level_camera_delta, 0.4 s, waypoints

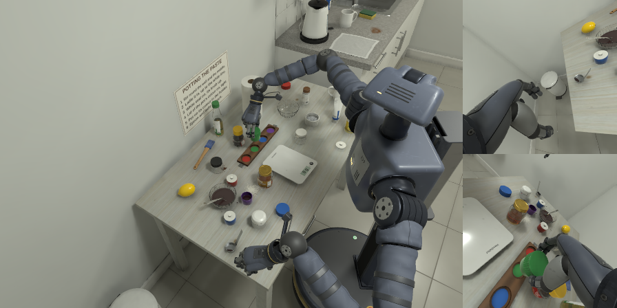R 33 1076 1140, 0 100 0, -45 0 -89, 50, tips 15 14 124, 24 78 125, 7 79 125, -10 43 56, -22 42 51. L 6 1004 439, -1 100 0, 99 1 -16, 70, tips 15 -4 125, 24 -89 125, 6 -90 126, -10 -41 66, -21 -39 60. Base. Camera 1957, -5 73 68, 100 7 0

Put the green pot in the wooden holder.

R499532500501499503485t503537491i498483497m500483495r500500500l501499501 L500500500500500500501t500501500i500499500m500500500l500500500 B500500500
